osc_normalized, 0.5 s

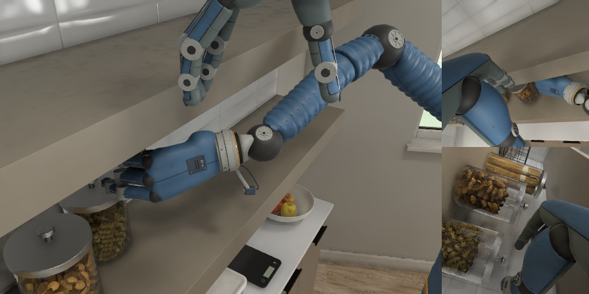R 963 58 227, 91 -33 -25, 37 93 10, 44, tips 27 26 198, 27 123 200, 11 70 119, -19 65 106. L 663 206 511, 0 0 -100, -100 0 0, 154, tips 26 17 196, 37 -167 198, 7 -168 200, -22 -169 194. Camera 644 712 699, 14 -86 -50, -99 -16 0

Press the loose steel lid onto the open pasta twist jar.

[-0.600, -0.199, 0.019, 0.000, 0.000, 0.000, 0.43, 0.000, 0.000, 0.000, 0.000, 0.000, 0.000, 0.000, 0.000, 0.000, 0.000, 0.000, 0.000, 0.000, -0.001, 0.000, 0.000, 0.000, 0.000, -1.00, 0.000, 0.000, 0.000, 0.000, 0.000, 0.000, 0.000, 0.000, 0.000, 0.000, 0.000, 0.000]
